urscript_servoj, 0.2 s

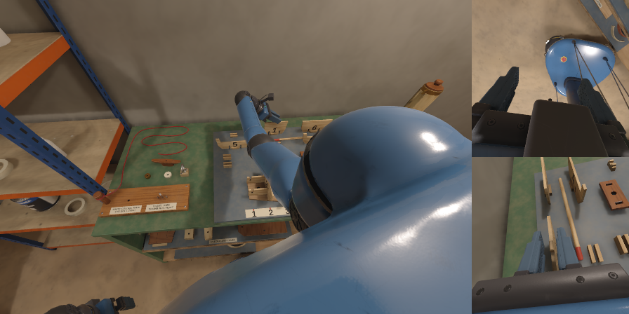R joints 28 49 42 -55 -95 -88, 523 -657 1008, -45 -69 -57, -84 55 0, 22. L joints 19 -22 137 0 -115 -19, 271 281 905, 0 0 -100, 0 -100 0, 94. Torso joints 715. Base. Head -38 53. Camera 89 -46 1633, 47 -37 -80, -62 -79 0
servoj([0.4878, 0.8492, 0.7416, -0.9599, -1.6569, -1.5368]) # right
rq_move(194) # right
servoj([0.3300, -0.3877, 2.3897, 0.0007, -2.0013, -0.3290]) # left
rq_move(0) # left
set_torso([0.715])
set_base([0.000, 0.000, 0.0000])
set_head([-0.6634, 0.9239])

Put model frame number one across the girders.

servoj([0.4913, 0.8559, 0.6779, -0.9560, -1.6190, -1.4915]) # right
set_base([0.000, 0.000, -0.0002])
